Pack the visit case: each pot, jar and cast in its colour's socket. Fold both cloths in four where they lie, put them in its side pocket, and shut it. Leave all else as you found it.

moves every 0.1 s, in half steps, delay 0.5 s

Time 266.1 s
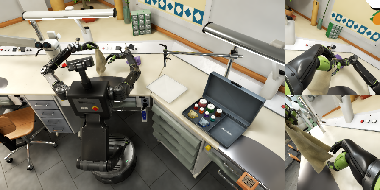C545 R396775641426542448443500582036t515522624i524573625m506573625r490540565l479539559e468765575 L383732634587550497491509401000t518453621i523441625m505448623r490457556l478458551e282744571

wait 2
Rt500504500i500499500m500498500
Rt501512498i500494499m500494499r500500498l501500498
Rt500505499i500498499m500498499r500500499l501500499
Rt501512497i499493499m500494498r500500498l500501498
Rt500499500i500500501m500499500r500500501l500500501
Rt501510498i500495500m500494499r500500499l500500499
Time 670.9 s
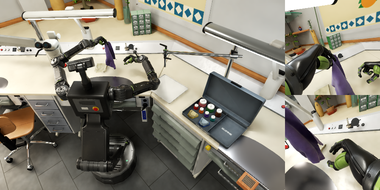C545 R440774634414550490488500599029t515525624i524569625m507569625r490541566l478539559e507767544 L405727639555578530480547414000t512440615i521447624m505461616r490457556l478458551e305732583

hold
hold
Li499516493
hold
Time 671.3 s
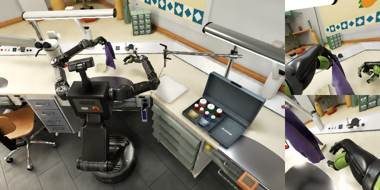C545 R440774634414550490488500599029t515525624i524569625m507569625r490541566l478539559e507767544 L405727639555578530480547414000t512440615i521447624m505461616r490457556l478458551e305732583

hold
Lt506489493
hold
hold
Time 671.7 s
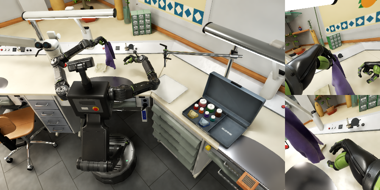C545 R440774634414550490488500599029t515525624i524569625m507569625r490541566l478539559e507767544 L405727639555578530480547414000t512440615i521447624m505461616r490457556l478458551e305732583

hold
hold
hold
hold
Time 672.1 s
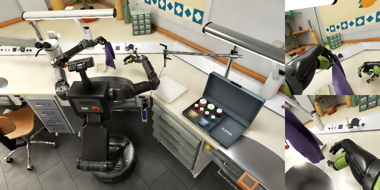C545 R440774634414550490488500599029t515525624i524569625m507569625r490541566l478539559e507767544 L405727639555578530480547414000t513441616i523448624m505461616r490457556l478458551e305732583

hold
hold
hold
hold
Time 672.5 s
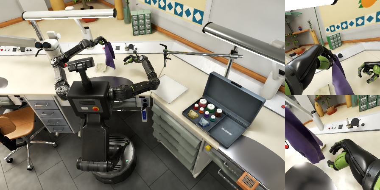C545 R440774634414550490488500599029t515525624i524569625m507569625r490541566l478539559e507767544 L405727639555578530480547414000t513440616i523448624m505461616r490457556l478458551e305732583

Lm500500501
hold
hold
hold
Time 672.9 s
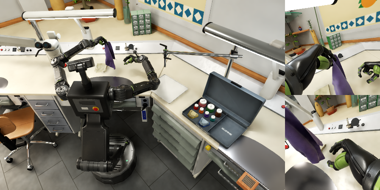C545 R440774634414550490488500599029t515525624i524569625m507569625r490541566l478539559e507767544 L405727639555578530480547414000t513440616i523448624m505461616r490457556l478458551e305732583

hold
hold
hold
hold
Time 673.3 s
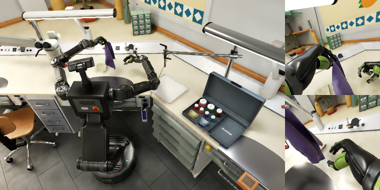C545 R440774634414550490488500599029t515525624i524569625m507569625r490541566l478539559e507767544 L405727639555578530480547414000t513440616i523447625m505461616r490457556l478458551e305732583

hold
hold
hold
hold
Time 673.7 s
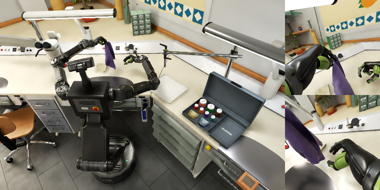C545 R440774634414550490488500599029t515525624i524569625m507569625r490541566l478539559e507767544 L405727639555578530480547414000t513440616i523447625m505461616r490457556l478458551e305732583

hold
hold
hold
hold
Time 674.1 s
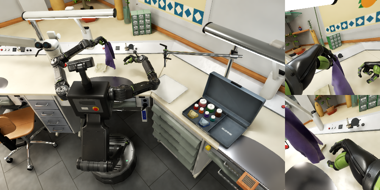C545 R441774634414550490488500599029t515525624i524569625m507569625r490541566l478539559e507767544 L405727639555578530480547414000t513440616i523447625m505461616r490457556l478458551e305732583

hold
hold
hold
R492494500500504500500
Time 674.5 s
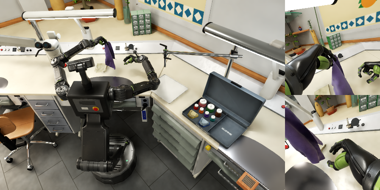C545 R441774634414550490488500599029t515525624i524569625m507569625r490541566l478539559e507767544 L405727639555578530480547414000t513440616i523447625m505461616r490457556l478458551e305732583

R485492505501508499500
R478490510500514497500
R471488514500518497500e500480506
R470486516501518499500e499474510
R470484516501518499500t500499500e495478514
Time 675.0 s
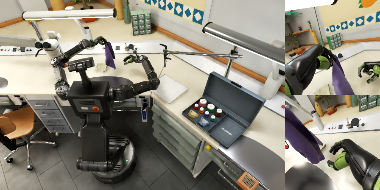C545 R440774634414550490488500599029t515525624i524569625m507569625r490541566l478539559e507767544 L405727639555578530480547414000t513440616i523447625m505461616r490457556l478458551e305732583

R470484516500520497500
R468484515500520497500
R468486515501518499500
R468488515501516499500
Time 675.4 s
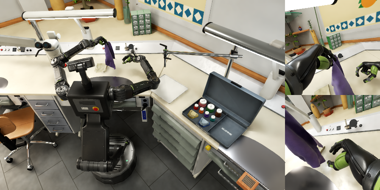C545 R436772638414551499499500600029t515525624i524569625m507569625r490541566l478539559e508763545 L406727639555578530480547414000t513440616i523447625m505461616r490457556l478458551e305732583

R469492510500510500500
R472496507
R473498506
R475498504
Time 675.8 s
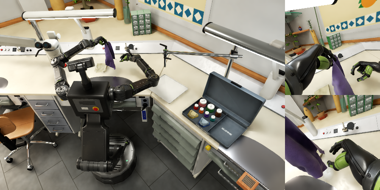C545 R430770642416553511513500599030t514524624i524569625m507569625r490541566l478539559e506759548 L405727639555578530480547414000t513440616i523447625m505461616r490457556l478458551e305732583

R475500504
R473500506
R473500506
R475500504
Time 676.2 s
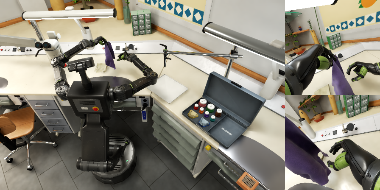C545 R424769645417553516519500598030t514524624i524569625m507569625r490541566l478539559e503758552 L405727639555578530480547414000t513440616i523447625m505461616r490457556l478458551e305732583

R480498504
R486498501
Re496494504
hold
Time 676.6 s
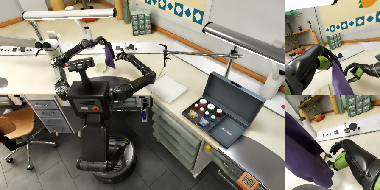C545 R418769646417553516519500598030t514524624i524569625m507569625r490541566l478539559e500758555 L405727639555578530480547414000t513440616i523447625m505461616r490457556l478458551e305732583

hold
hold
hold
hold
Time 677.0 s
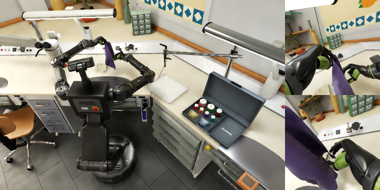C545 R415770647417553516519500598030t514524624i524569625m507569625r490541566l478539559e499758557 L405727639555578530480547414000t513440616i523447625m505461616r490457556l478458551e305732583

Rt501502500i499499500m500498500
Rt501510498i499495499m500495498r500500498l501500499
Rt501504499i500498499m500498499r500499500l501500500
Rt501511498i500494499m499495499r500500498l500500498
Rt500499501i500500501m500500501r500500501l500500501
Rt501510497i499495499m500495498r500500499l500500499
Rt500499501i500501500m500499500r500500501l500500501
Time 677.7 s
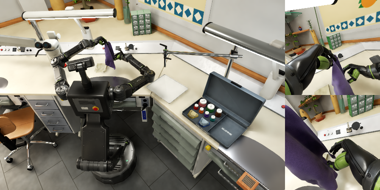C545 R415770647417553516519500598028t515525624i524569625m507568625r490541566l478539559e499758557 L405727639555578530480547414000t513440616i523447625m505461616r490457556l478458551e305732583

Rt500509498i500495499m500495499r500500499l500500499
Rt499496502i501502501m500502502r500500501l500500501
Rt500508498i499495499m500496499r500500499l501500499
Rt499495502i500502501m500501501r500500501l501500501
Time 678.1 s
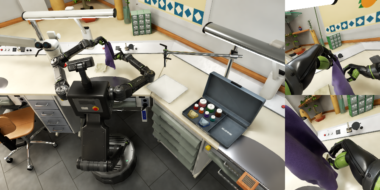C545 R415770647417553516519500598016t516533623i523564625m506564625r490540565l479539559e499758557 L405727639555578530480547414000t513440616i523447625m505461616r490457556l478458551e305732583

R497498497t500502500i500499500m500498500r500500499l500500499
Rt500497501i501502501m500501501r500500501l500500501
Rt501511496i499494498m500494498r500500499l500500499
Rt502521491i498489496m499489495r500500497l501500497
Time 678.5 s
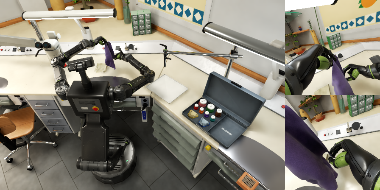C545 R415770647417553516519500598010t516537623i524562625m506562624r490540565l478539559e499758557 L405727639555578530480547414000t513440616i523447625m505461616r490457556l478458551e305732583

hold
Rt503520490i499489496m499490495r500500497
Rt503521489i499488496m500490495r500500497l501501498
Rt503522488i498487495m500490495l500501498
Rt503522488i497487495m500489495r500500497l500500498
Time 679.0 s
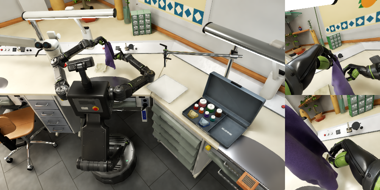C545 R415770647417553516519500598000t516543621i523558624m506557623r490540565l479539558e499758557 L405727639555578530480547414000t513440616i523447625m505461616r490457556l478458551e305732583

Ri497486495r500501497l500500498
Rt503522488l500501498
Rt503523487i498485494m498488494
Rr500501499l500501499
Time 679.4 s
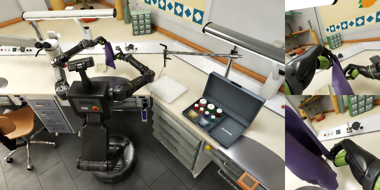C545 R415770647417553516519500598000t516547620i524557624m506554622r490540560l479540555e499758557 L405727639555578530480547414000t513440616i523447625m505461616r490457556l478458551e305732583

Rm499488494l500501499
Rr499501499
Rr499501499
Ri497485494r499501499
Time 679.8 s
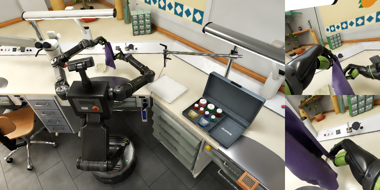C545 R415770647417553516519500598000t516548620i523557624m506553623r490541557l479541552e499758557 L405727639555578530480547414000t513440616i523447625m505461616r490457556l478458551e305732583

hold
Rt504523487
Rr500501500
Rt504524487i498484493
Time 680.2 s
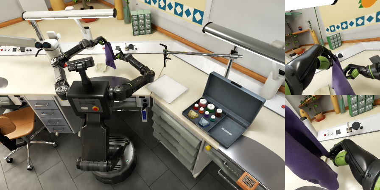C545 R415770647417553516519500598000t516548620i523556624m505552623r490542556l478542551e499758557 L405727639555578530480547414000t513440616i523447625m505461616r490457556l478458551e305732583

hold
Rm500488493
hold
Rt503524486m499487493
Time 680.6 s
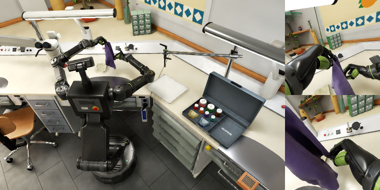C545 R415770647417553516519500598000t516548620i523556625m505552623r490543556l478542551e499758557 L405727639555578530480547414000t513440616i523447625m505461616r490457556l478458551e305732583

hold
hold
hold
hold
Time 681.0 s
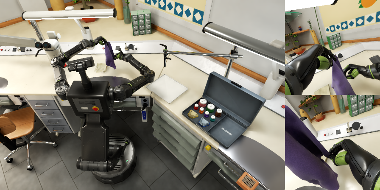C545 R415770647417553516519500598000t518549621i526555624m507552623r490543556l478542551e499758557 L405727639555578530480547414000t513440616i523447625m505461616r490457556l478458551e305732583

R504494501501500496500 L496498502500498500500
R513490504504500490500 L492498506
R525486509505500486500 L488498511500498500500
R535482509508502483500 L485500516500496500500
R537478509509502481500 L483502519500494500500
R536476511509500478500 L484504521
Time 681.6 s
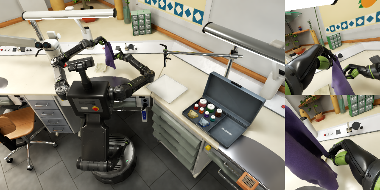C545 R415770647417553516519500598000t519549621i526555624m508553624r490543556l478542551e499757557 L405727639555578530480547414000t513440616i523447625m505461616r490457556l478458551e305732583

R533474511509500478500 L484506521500496500500
R532474510507500480500 L487508521500494500500
R532472510507500480500t501524486 L488510522500494500500
R533470511509500478500 L490512523500496500500
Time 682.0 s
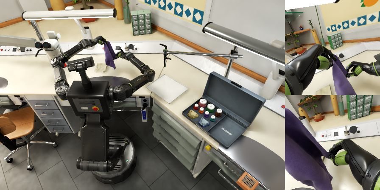C545 R421767650423561520520493598000t519549621i526555624m508553624r490543556l478542551e500754556 L403727643555578531483547413000t513440616i523447625m505461616r490457556l478458551e305732583

R530468511510500480500 L491516525497496500500
R528468511509502481500 L493518526497496500500
R526466513507502480500m497486492 L494522527497496500500
R526462513509500478500i494484493 L497524527497496500500
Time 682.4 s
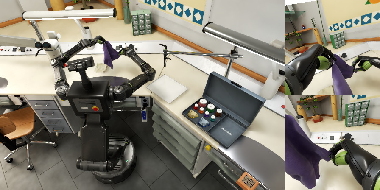C545 R429762652433571523518485597000t519549621i526555624m508553624r490543556l478542551e500750556 L400729648553578533486547413000t513440616i523447625m505461616r490457556l478458551e305734584

R522462512510500480500e492474506 L500526527497496500500
R520460510510502480500e493470502 L502526528497494500500
R518460510510502480500m501492495 L504526528496494502500e523504507
R513462512509500481500 L507524525496496502500
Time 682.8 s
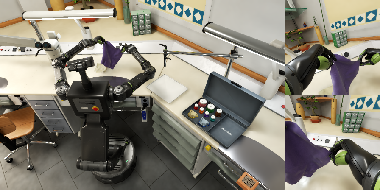C545 R436756656445578528516476596000t519550620i526555625m508553624r490543556l478542551e500746556 L399733654552579533488545412000t513440616i523447625m505461616r490457556l478458551e306736585

R508472509506500487500 L507516519
R504482504504500490500t502520488m501496498 L505512512499498499500
R501490501m501498499
hold
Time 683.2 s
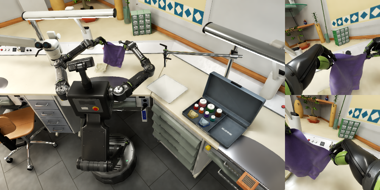C545 R442749659458584534512467594000t518551620i526556625m504547621r490543556l478542551e498740557 L399740661551580533491543410000t513440616i523447625m505461616r490457556l478458551e310738586

Rm501497498 L498498496
Rm500495497
hold
hold
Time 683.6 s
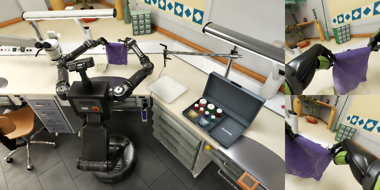C545 R444744661466586538508463592000t517554619i527557625m504543619r490543556l478542551e497737558 L401743665550580532492541409000t513440616i523447625m505461616r490457556l478458551e313739587

Ri493482492
Rt502519488
hold
Ri495481492
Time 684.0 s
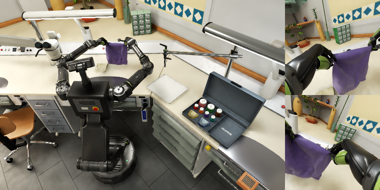C545 R444744661466586538508463592000t518554619i527557625m505544620r490543556l478542551e497737558 L401743665550580532492541409000t513440616i523447625m505461616r490457556l478458551e313739587

hold
hold
hold
hold
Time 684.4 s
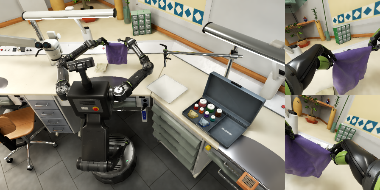C545 R444744661466586538508463592000t517554619i525558626m505544619r490543556l478542551e497737558 L401743665550580532492541409000t513440616i523447625m505461616r490457556l478458551e313739587

hold
hold
hold
hold
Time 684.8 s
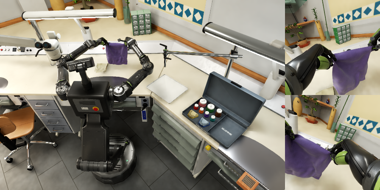C545 R444744661466586538508463592000t517554619i525557626m505544619r490543556l478542551e497737558 L401743665550580532492541409000t513440616i523447625m505461616r490457556l478458551e313739587

hold
hold
hold
hold
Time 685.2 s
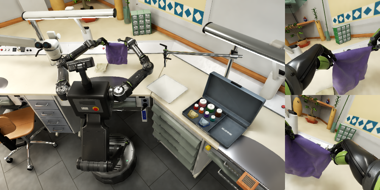C545 R444744661466586538508463592000t517554619i525557626m505544619r490543556l478542551e497737558 L401743665550580532492541409000t513440616i523447625m505461616r490457556l478458551e313739587

R497490492503500500500 L497504495497502497500
R494482486504498501500 L495514490494504495500
R489470482507496501500 L493526483491508492500
R483462477510496501500 L495534479489510488500
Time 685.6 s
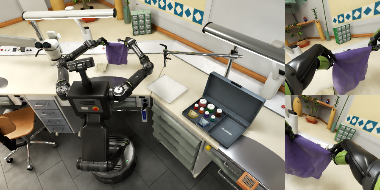C545 R444744661466586538508463592000t517554619i525557626m505544619r490543556l478542551e497737558 L401743665550580532492541409000t513440616i523447625m505461616r490457556l478458551e313739587

R480458474510496501500 L500538476486510485500
R474460475510496501500 L503538476486512485500
R470464476509496502500 L507536477486512485500
R469466475509494502500 L510536477486510485500e491526498
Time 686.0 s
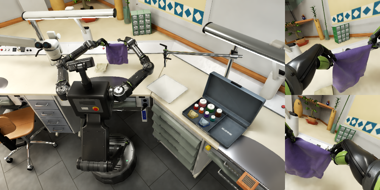C545 R443741659465585540507460591000t517554619i525557626m505544619r490543556l478542551e498737557 L400747663554580527491537408000t513440616i523447625m505461616r490457556l478458551e310742587

R469468475510494501500 L513530474485510484500e488520495
R469472472511496502500 L514526469483510483500e494526497
R466476469511496502500 L512522465483510483500e494528497
R464478468510496501500 L514520464482510484500
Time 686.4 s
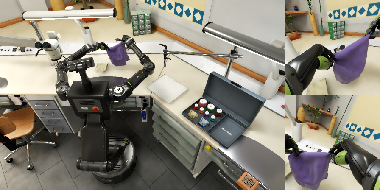C545 R438733655463581545505454588000t517554619i525557626m505544619r490543556l478542551e499735555 L402755658564576514486529405000t513441616i523447625m505461616r490457556l478458551e306749586

R461480468509496502500 L515516465482508484500
R463482470509496502500 L515514465483508483500
R472488475507496501500 L511510472486506485500
R482492484 L508506483491504492500
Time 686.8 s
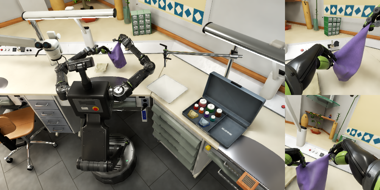C545 R432727649460577550502447585000t517554619i525557626m505544619r490543556l478542551e500735554 L405761651573568500482520404000t513441616i523447625m505461616r490457556l478458551e304754585

R491494492503498500500 L504502490t505496498i498511495m500496503r500501502l500501501
L503500494t503511505i500502499m501488507r500501503l501502505
Lt502522508i500495501m501483508r500502508
Lt501525509i499494501m501483508r500502507l501501506
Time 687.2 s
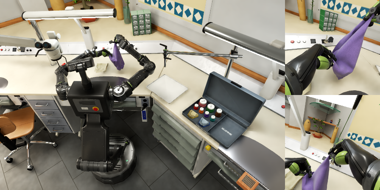C545 R424724644458574553501442581000t517554619i525557626m505544619r490543556l478542551e500735554 L409764644580558489479510403000t513441616i523447625m505461616r490457556l478458551e303759584

Lt501530509i499494501m501483508
Lt502535510i498494501r500500502l500501502
Lt502539511i498493502r500500502l500500501
Lt503547510i497489501m501483508l500500501
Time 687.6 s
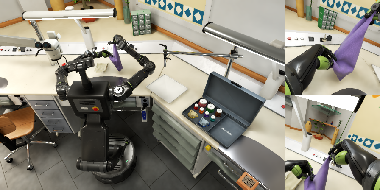C545 R423724643458573554500441581000t517554619i525557626m505544619r490543556l478542551e500735554 L409764643581557487478509403000t514441616i525447625m505460617r490458560l479460555e303760584

Lt504553510i497487502
Lt505554510i497486502
Lt507555510i497486502
Lt500509500i500495500m501487503
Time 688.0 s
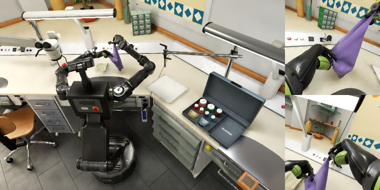C545 R423724643458573554500441581000t517554619i525557626m505544619r490543556l478542551e500735554 L409764643581557487478509403000t514442616i524446624m505459616r490459565l479461559e303760584

Lt497484499i501500500m501490502
Lt496479498i502502499m500491501
Lt497485498i502503499m500497500
Lt499496499i501499500m500497500
